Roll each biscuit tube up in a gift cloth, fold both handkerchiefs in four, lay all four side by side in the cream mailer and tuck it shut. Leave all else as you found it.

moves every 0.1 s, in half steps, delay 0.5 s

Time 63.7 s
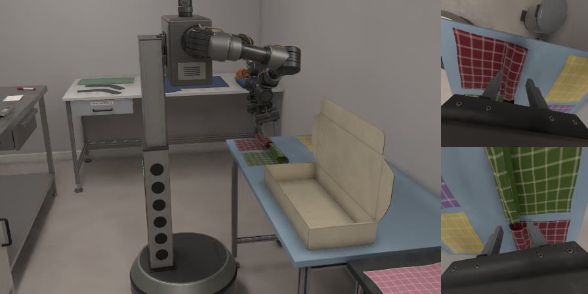C520 R558668766513599510403515481057e568567710 L551668809515599495598485515057e528570865

R521512467490500526503 L517512484500498526500
R514508477493500518500 L512508488500500520500
R509504485496500511500 L508504492500500511500
hold
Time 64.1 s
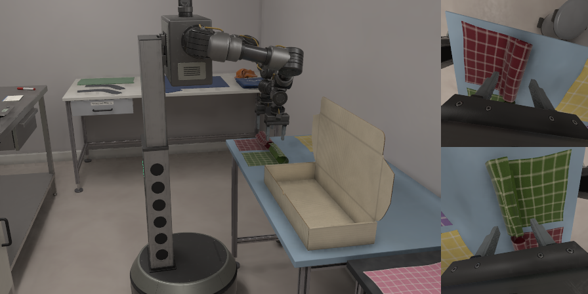C520 R562671758493600503402494482071e568567706 L555671805494600495598507516071e532570856

L499500498500500500503
L498500501
hold
hold
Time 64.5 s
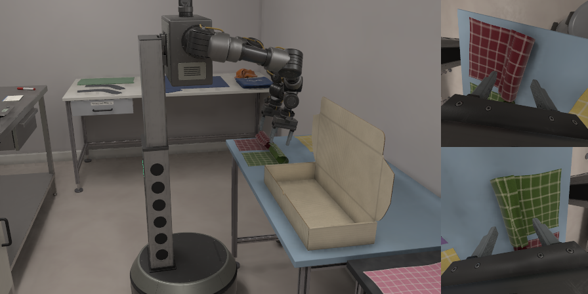C520 R566673752477597497404476483074e568569707 L558673802477597496596524517072e537572842

hold
R497510499501500502500 L497510499501500502500
R494522501500500504500 L493524499500500504500
R491536500499500507500 L490536498499500507497
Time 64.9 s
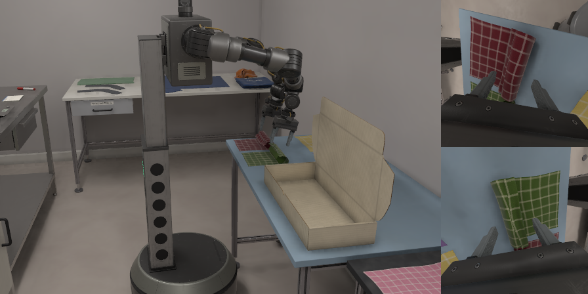C520 R566673752476597496405476483074e567569707 L558673802476597496595524517075e537573840

R490542498499500507495 L491540500499500507500
R490540498498500510500 L490538498498500510500
R491532500498500512495 L491532500498500512495
R493524499497500512495 L493526499499500513500
R493516499498500512500 L496518500498500512495
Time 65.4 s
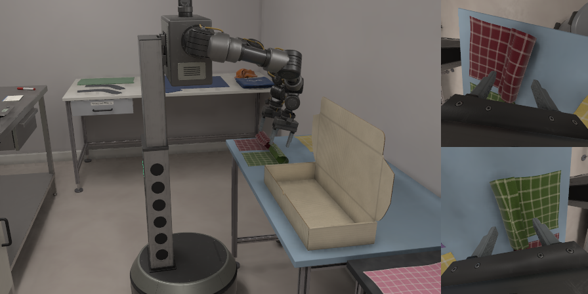C520 R566675752475597496405474483074e567571708 L557675801475597496595526517075e537574839

R497508499499500507500 L497508499
hold
L500498500500500500500
hold
